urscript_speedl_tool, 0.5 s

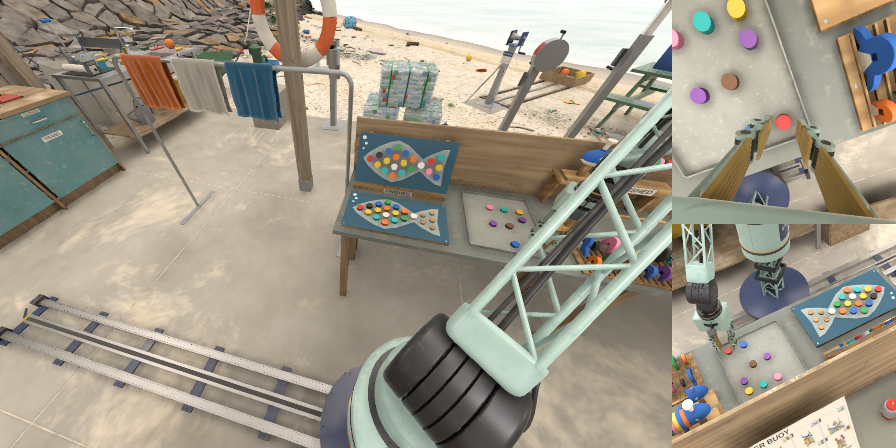R 807 714 573, 0 100 0, 73 0 -69, 46. Base. Camera 772, 0 73 68, 100 0 0

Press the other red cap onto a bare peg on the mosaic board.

speedl(in_tool([0.001, -0.002, 0.032, 0.00, 0.00, 0.00]), a=5)
rq_move(189)
set_base([0.000, 0.000, 0.000])
